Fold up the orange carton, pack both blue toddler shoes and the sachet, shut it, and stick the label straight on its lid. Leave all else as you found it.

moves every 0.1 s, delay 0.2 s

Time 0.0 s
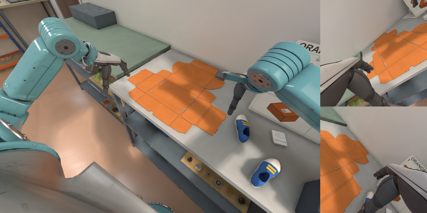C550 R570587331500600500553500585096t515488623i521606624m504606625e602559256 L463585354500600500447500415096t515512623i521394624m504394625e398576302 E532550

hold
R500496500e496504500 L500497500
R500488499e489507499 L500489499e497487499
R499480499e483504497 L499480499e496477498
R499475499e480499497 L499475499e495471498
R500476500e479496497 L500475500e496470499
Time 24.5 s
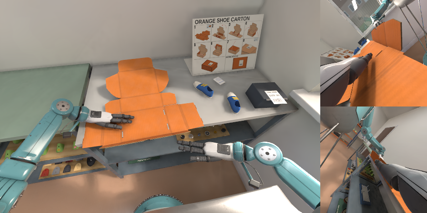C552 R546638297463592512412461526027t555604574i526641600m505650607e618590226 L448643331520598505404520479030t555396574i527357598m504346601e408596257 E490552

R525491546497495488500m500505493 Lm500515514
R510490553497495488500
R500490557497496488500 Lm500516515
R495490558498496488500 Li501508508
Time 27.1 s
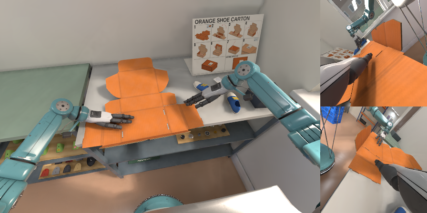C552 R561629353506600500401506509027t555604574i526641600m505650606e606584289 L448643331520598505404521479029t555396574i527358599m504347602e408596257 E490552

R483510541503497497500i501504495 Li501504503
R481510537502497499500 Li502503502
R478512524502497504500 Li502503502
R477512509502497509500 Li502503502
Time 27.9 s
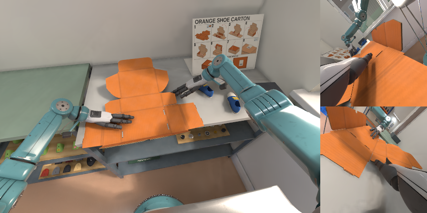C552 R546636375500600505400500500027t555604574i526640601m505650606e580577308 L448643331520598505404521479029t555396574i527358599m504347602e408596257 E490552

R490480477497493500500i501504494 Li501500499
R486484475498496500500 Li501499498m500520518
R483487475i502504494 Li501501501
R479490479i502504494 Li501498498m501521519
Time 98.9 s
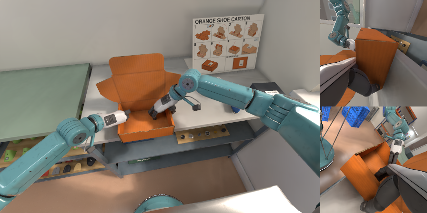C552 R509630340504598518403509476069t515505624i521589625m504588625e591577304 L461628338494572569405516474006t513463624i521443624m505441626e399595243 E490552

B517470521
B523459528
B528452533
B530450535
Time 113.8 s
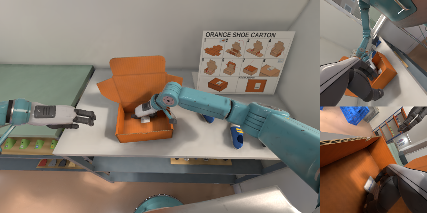C552 R488634339497596528401500489024t516521606i516574608m506545566e579584303 L441597308512595530403518482037t515479624i521428625m505427625e375565232 E490552

R500496500i500501500
R500496500t500498500i500502500
R500497500i500503500
R500494500t499497500i500503499
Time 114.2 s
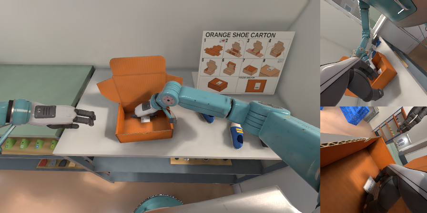C552 R488634339497596528401500489025t516519607i516574608m506545566e579583304 L441598308512595530403518482037t515479624i521428625m505427625e376565232 E490552

R500482497t499492507i499508507m500499503
R501468494t499489513i499512516m500499505
R502457491t499486516i499513516m500500506
R505452489499500500500i500507509m500500505
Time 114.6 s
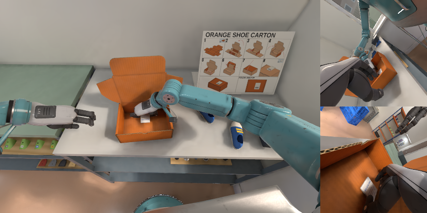C552 R488630339497596528401500489031t516516608i516579609m506544567e579582305 L441598308512595530403518482037t515479624i521428625m505427625e376565232 E490552

R514452489t501493505i500504503
R526458489499499501500t501498501
R539472491498498501500t500498500m500500501
R548484493497497501500t500499500 L500500500
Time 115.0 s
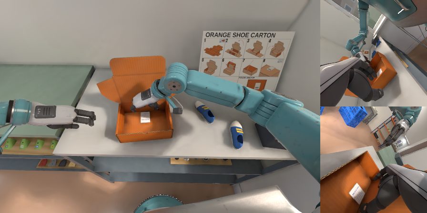C552 R491611334497596528401500489051t515502624i515592625m506544573e584575308 L441598308512595530403518482037t515479624i521428625m505427625e376565232 E490552

R553493494497497502500t499499500
R554497495497497502500
R555498496497498502500
R555498497497497502500
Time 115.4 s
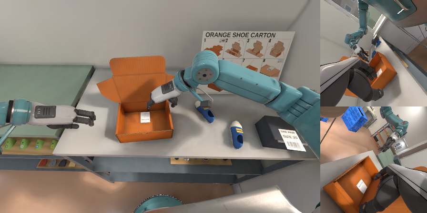C552 R509602331493597525401497486054t515500624i515594626m506544574e602570302 L441598308512595530403518482037t515479624i521428625m505427625e376565232 E490552

R554499502496496503500
R552500510495494503500
R546501524492492505500
R540504534490490507500
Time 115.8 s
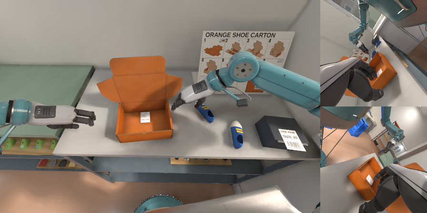C552 R532601330489597520402492482054t515500624i515594626m506544574e620564290 L441598308512595530403518482037t515479624i521428625m505427625e375565232 E490552

R536512535491490507500
R535520529494492505500
R529524517497496503500e492506507
R521524507e498503501
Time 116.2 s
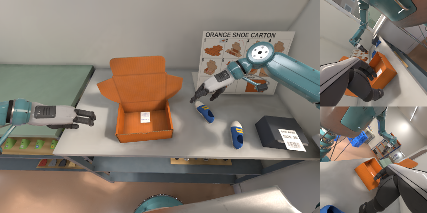C552 R548602340479597508406482472054t515500624i515594626m506544574e620564289 L441598308512595530403518482037t515479624i521428625m505427625e375565232 E490552

R511516501
R504506500500500499500
R500501500
hold
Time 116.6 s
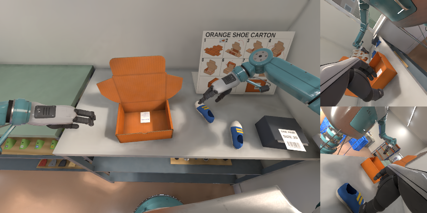C552 R559612346475597503408477468054t515500624i515594626m506544574e618566290 L441598308512595530403518482037t515479624i521428625m505427625e375565232 E490552

hold
hold
hold
Rt500498500i501502500m500500504
Rt500495500i503506500m499503521
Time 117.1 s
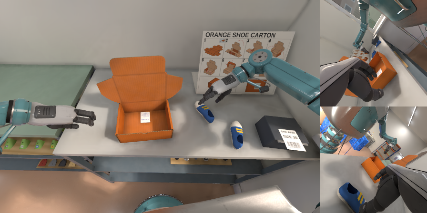C552 R559612346475597503408477468054t515500624i515594626m506544574e618567291 L441598308512595530403518482037t515479624i521428625m505427625e375565232 E490552

Rt500491499i505509499m498525542
Rt500490499i505509499m498548544
Rm499558529
Ri502503499m500534511
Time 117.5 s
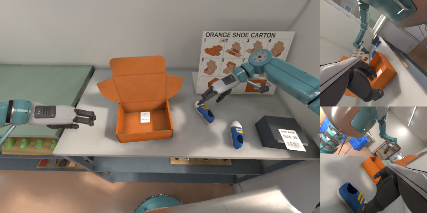C552 R559612346475597503408477468069t515493624i519601625m505554607e618566291 L441598308512595530403518482037t515479624i521428625m505427625e375565232 E490552

Rm500519501
Rm500508499
Rt500502501i500493501m500499499
R500504500t500504501i500490501m500497499
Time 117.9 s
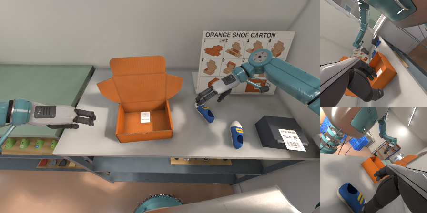C552 R559612346475597503408477468096t515488623i521605624m504602626e618566291 L441598308512595530403518482037t515479624i521428625m505427625e375565232 E490552

R500508500m500496500
R500511500t500506501i500493500m500495500
R499512500t500506500i500494500m500495500
R499512500t500504500i500493500m500495500
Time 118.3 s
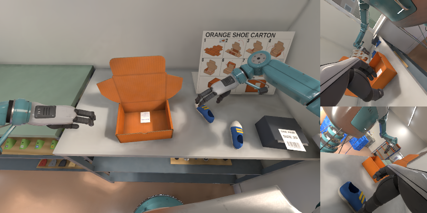C552 R559614346475597503408477468092t515491624i521596625m504600625e617567290 L441598308512595530403518482037t515479624i521428625m505427625e375565232 E490552

R500511500i500493500m500495500
R500510500t500502499i500493500m500495500
R500510500t500505500i500494500m500495500
R500509500t500506500i500494500m500495500
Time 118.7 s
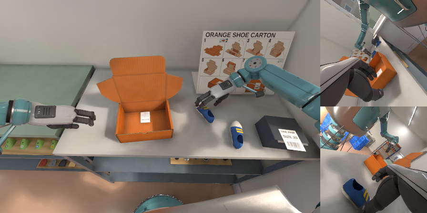C552 R558619346475597503408477468079t515496624i521587625m504593625e616569291 L441598308512595530403518482037t515479624i521428625m505427625e375565232 E490552

R500509500t500506500i500494500m500495500
R500508500t500506500i500495500m500495500
R500508500t500506500i500495500m500495500
R500508500t500506500i500495500m500495500
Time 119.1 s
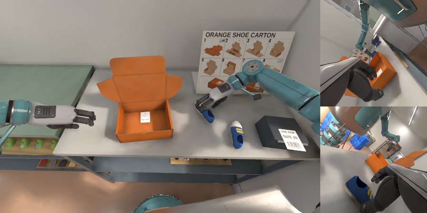C552 R558623346475597503408477468065t515503624i521580625m504587625e615571290 L441598308512595530403518482037t515479624i521428625m505427625e375565232 E490552

R500509500t500505500i500496500m500495500
R500508500t500505500i500496500m500495500
R500508500t500505500i500496500m500495500
R500508500t500505500i500496500m500495500
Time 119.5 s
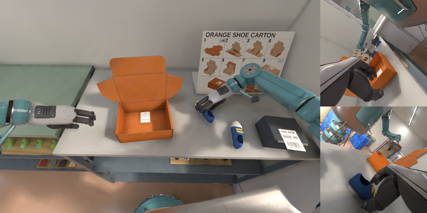C552 R558627346475597503408477468053t515510624i521574625m504581625e614572291 L441598308512595530403518482037t515479624i521428625m505427625e375565232 E490552

R500507500t500505500i500496500m500495500
R500504500t500505500i500496500m500495500
Rt500505500i500496500m500495500
Rt500501500i500496500m500495500
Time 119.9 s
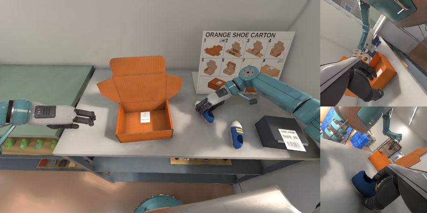C552 R558630346475597503408477468042t515515624i521569625m504575625e613574291 L441598308512595530403518482037t515479624i521428625m505427625e375565232 E490552

Rt500499500i500501500m500495500
Rm500495500
Rt501507499i500497499m500500499
Rt501515498i500492498m500499499
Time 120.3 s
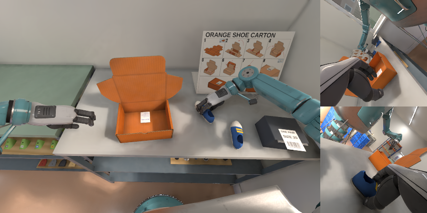C552 R558630346475597503408477468038t515516624i521568625m504570626e613574291 L441598308512595530403518482037t515479624i521428625m505427625e376565232 E490552

Rt501519497i500489498m500497499
Rm500495499
Ri499489497m500493498
hold
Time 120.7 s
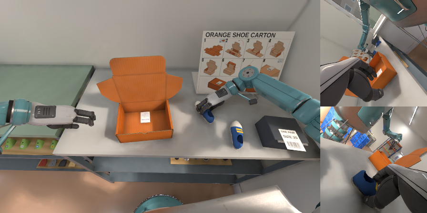C552 R558630346475597503408477468034t515520624i522567625m504571625e613574291 L441598308512595530403518482037t515479624i521428625m505427625e375565232 E490552

hold
R499484500
R499467500
R499456499
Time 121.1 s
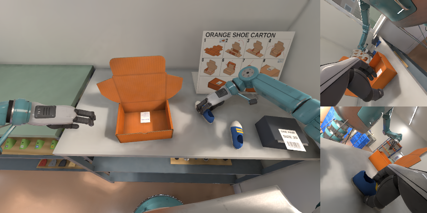C552 R558629345475597503408477468032t515520624i521565625m504569625e613574291 L441598308512595530403518482037t515479624i521428625m505427625e375565232 E490552

R497455497e511480500
R489457490499502500500
R478464481499505500500
R467478472500507500500
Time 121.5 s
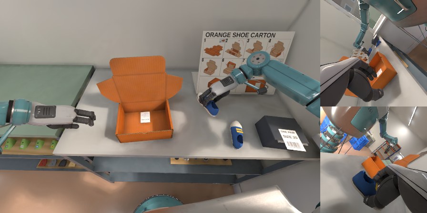C552 R557611345476597503408478469032t515520624i521565625m504569625e617568290 L441598308512595530403518482037t515479624i521428625m505427625e375565232 E490552

R459491467500508500500
R452497471500508501500
R448499477500506501500
R444500486500504501500e481510518
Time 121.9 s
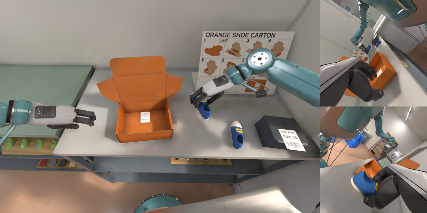C552 R543604333477597505405479478032t515520624i521565625m504569625e622564286 L441598309512595530403518482037t515479624i521428625m505427625e375565232 E490552

R443500493500503501500
R443499497500503501500
R443499498500503500500
R443500498500502500500
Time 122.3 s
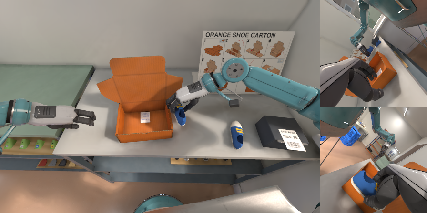C552 R519604328477597507404478484032t515520624i521565625m504569625e615568292 L441598308512595530403518482037t515479624i521428625m505427625e376565232 E490552

R442500499500502500500
R443500499500502501500
R445500498500502501500
R453500498500502500500
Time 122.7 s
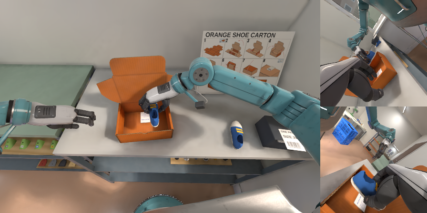C552 R495603327477597507403478487032t515520624i521565625m504569625e597573303 L441598308512595530403518482037t515479624i521428625m505427625e375565232 E490552

R464499499e469499510
R480499500
R494500500501501501500
R500500500
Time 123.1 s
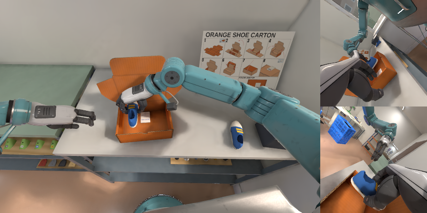C552 R477603327477597507403478489032t515520624i521565625m504569625e580574309 L441598308512595530403518482037t515479624i521428625m505427625e376565232 E490552

hold
hold
R500513502
R501525502
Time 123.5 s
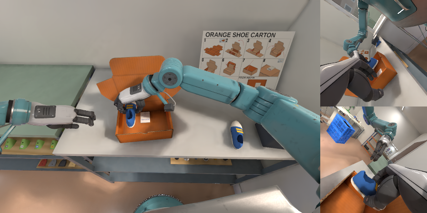C552 R476603327477597508403477490032t515520624i521565625m504569625e579574309 L441597308512595530403518482037t515479624i521428625m505427625e375565232 E490552

R501532501
R500532501
R500531500500499500500
R500529500
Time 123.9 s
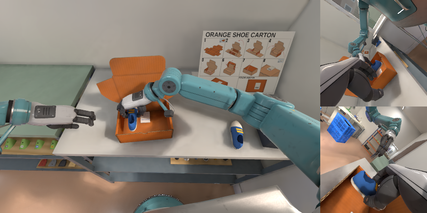C552 R477613327477597508403477490032t515520624i521565625m504569625e579578307 L441598308512595530403518482037t515479624i521428625m505427625e375565232 E490552

R500523500
R500518499
R500514500
R500512500
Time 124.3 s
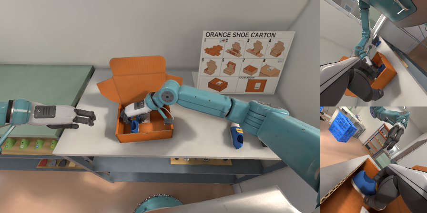C552 R477624327476597508403477489032t515520624i521565625m504569625e578583304 L441598308512595530403518482037t515479624i521428625m505427625e375565232 E490552

R500507500
hold
hold
hold
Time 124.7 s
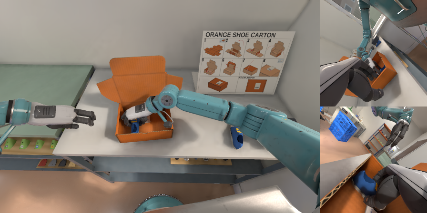C552 R477629327476597508403477489032t515520624i521565625m504569625e577585303 L441598308512595530403518482037t515479624i521428625m505427625e375565232 E490552

R500499500t500508499i500495499m500498500
R501498500t501500500i500499500m500499500
R502498501t500499500i500501500m500501500
R502498501t500499500i500502500m500502500
R503498500t500499500i500502500m500503500
R503496500t500498500i500503500m500503500
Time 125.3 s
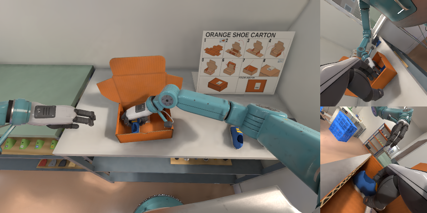C552 R477628327477597508403477489035t515518624i521566625m504569625e578585303 L441598308512595530403518482037t515479624i521428625m505427625e375565232 E490552

R502483500t500492500i500512500m500509500
R501467500t500488500i500517500m500514500
R504455500500501499500t500484500i500520500m500518500
R510451499t500488500i500516500m500515500e511476512
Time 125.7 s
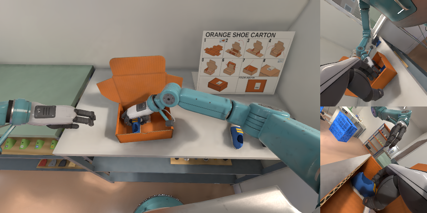C552 R478625327476597508403477489043t515515624i521571625m504574625e579584303 L441598308512595530403518482037t515479624i521428625m505427625e375565232 E490552

R524459497501503497500t500494500
R539472496501505494500i500504500
R549486494501506493500
R553495494501506493500
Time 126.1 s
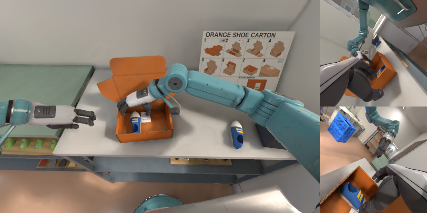C552 R483607327479597509403480491078t515500625i521593625m504593626e585575307 L441598308512595530403518482037t515479624i521428625m505427625e376565232 E490552

R554499494501506493500
R554499494502506493500
R554500494502506492500
R554500494501506492500
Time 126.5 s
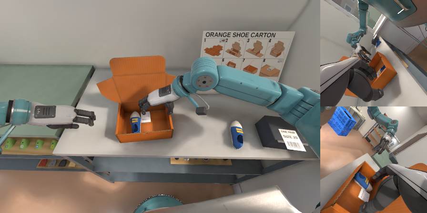C552 R505603325489599513401489500079t515500625i521594625m504594626e602569302 L441598308512595530403518482037t515479624i521428625m505427625e375565232 E490552

R554500494501506492500
R554500494502506492500
R554499494502506493500
R554499493501506493500
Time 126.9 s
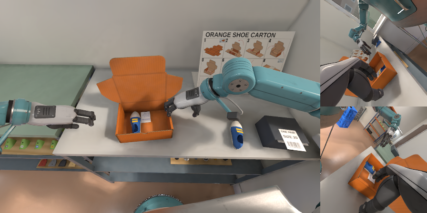C552 R528603322501599516400500509079t515500625i521594625m504594625e619562291 L441598308512595530403518482037t515479624i521428625m505427625e375565232 E490552

R554499494500505493500
R554500495498505493500
R554500495498505493500
R554502494500505493500
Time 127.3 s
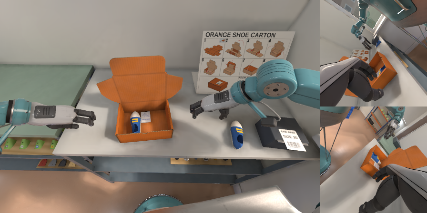C552 R552602320513598518402509517079t515500625i521594625m504594625e632551276 L441598308512595530403518482037t515479624i521428625m505427625e375565232 E490552

R551509494503505494500
R546518494504505494500
R536523496503503496500
R526522498502501498500
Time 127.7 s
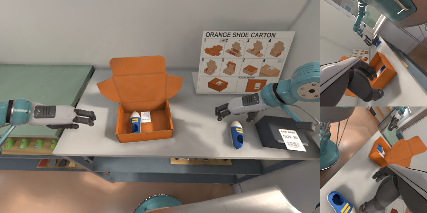C552 R574604317523596517405518524079t515500625i521594625m504594625e639538259 L441598308512595530403518482037t515479624i521428625m505427625e375565232 E490552

R514514499
hold
R500501500
hold
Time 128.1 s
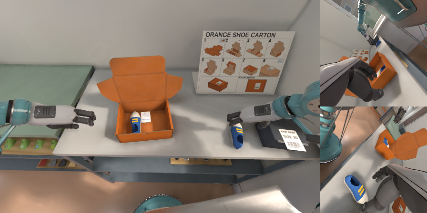C552 R586612316527594519406521527079t515500625i521594625m504594625e639532253 L441598308512595530403518482037t515479624i521428625m505427625e375565232 E490552

hold
R499508500500501500500t500504500i500495500m500495500
R499516500500502500500
R500520500499502500500t500504500i500495500m500495500
R500519500500502500500t500504500i500495500m500495500
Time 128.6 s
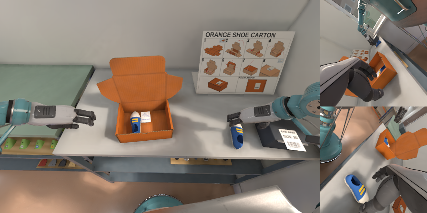C552 R586612316527594520406521528079t515500625i521594625m504594626e639533254 L441598308512595530403518482037t515479624i521428625m505427625e375565232 E490552

R500518500t500504500i500495500m500495500
R500516500500501500500t500504500i500495500m500495500
R500515500t500504500i500495500m500495500
R500515500t500504500i500495500m500495500
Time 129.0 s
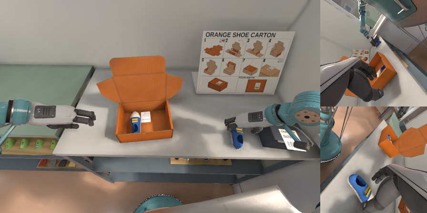C552 R586620316527594518407521530067t515505625i521587625m504587626e639536256 L441598308512595530403518482037t515479624i521428625m505427625e375565232 E490552

R500515500t500504500i500495500m500495500
R500513499t500504500i500495500m500495500
R500508499t500504500i500495500m500495500
Rt500504500i500495500m500494500
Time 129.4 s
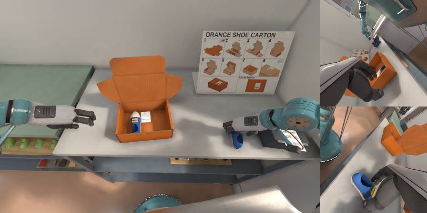C552 R586627316527595518407521531056t515510625i521581625m504581626e639540259 L441598308512595530403518482037t515479624i521428625m505427625e375565232 E490552

Rt500504500i500495500m500495500
Rt500504500i500495500m500494500
Rt500505500i500495500m500499500
Rt500505500i500495500
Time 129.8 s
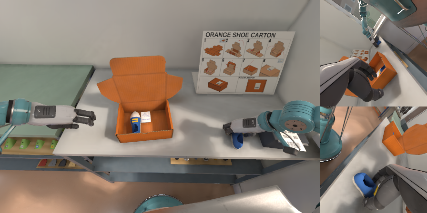C552 R586630316527595518407521531044t515515625i521574625m504574626e639540259 L441598308512595530403518482037t515479624i521428625m505427625e376565232 E490552

Rt500501500i500495500
Rt500503499i500498499m500498499
Rt501509499i500495499m500495499
Rt501516497i500493498m500494498
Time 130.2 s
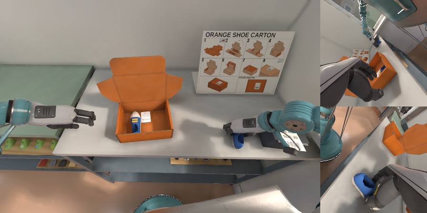C552 R586630316527594518407521531038t515518625i521569626m504573626e639540259 L441598308512595530403518482037t515479624i521428625m505427625e375565232 E490552

Rt501517497i500491498m500495499
Rt501517497i500490498m500494499
hold
Rm500493498
